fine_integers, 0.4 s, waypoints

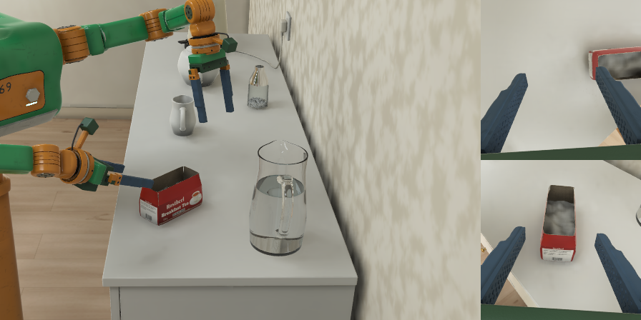R 358 113 129, 0 89 -46, 100 0 -1, 80. L 365 357 205, 25 0 -97, 0 -100 0, 78. Camera 1327 -703 797, -57 69 -44, 75 66 4
35790,11328,12902,-15552,-15435,-9364,8000,36454,35685,20495,31140,68,4034,7832

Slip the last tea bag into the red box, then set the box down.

done
